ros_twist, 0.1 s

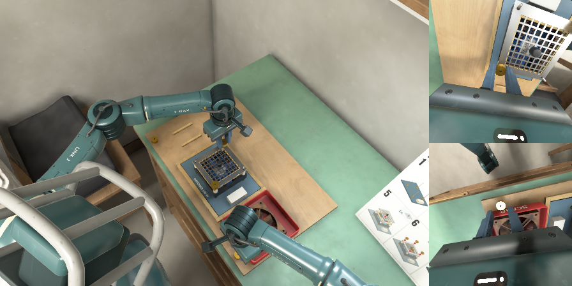R 303 -159 874, 0 0 -100, 42 91 0, 31. L 566 40 910, 0 -1 -100, -92 39 -1, 21. Base. Camera 39 -272 1854, 45 30 -84, 51 -86 -3

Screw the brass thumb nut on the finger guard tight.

right_twist: {linear: {x: 0.000, y: 0.000, z: 0.000}, angular: {x: 0.00, y: 0.00, z: 0.00}}
right_gripper: {position: 0.031}
left_twist: {linear: {x: 0.000, y: 0.000, z: 0.000}, angular: {x: 0.00, y: 0.00, z: 0.00}}
left_gripper: {position: 0.012}
cmd_vel: {linear: {x: 0.000, y: 0.000}, angular: {z: 0.00}}
